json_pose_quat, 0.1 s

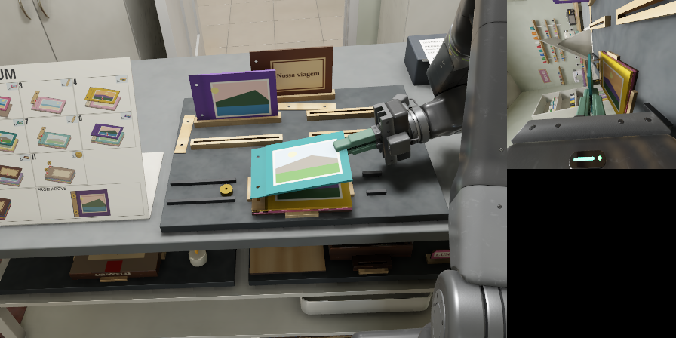R 481 98 978, -14 97 -18, 0 -18 -98, 4. Base. Camera -198 222 1586, 72 4 -69, -2 -100 -8
{"arm": {"position": [0.481, 0.098, 0.978], "rotation": [0.639, -0.766, -0.042, 0.054], "gripper": 0.004}, "base": [0.000, 0.000, 0.000]}

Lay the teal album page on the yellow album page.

{"arm": {"position": [0.480, 0.098, 0.975], "rotation": [0.640, -0.766, -0.041, 0.053], "gripper": 0.000}}
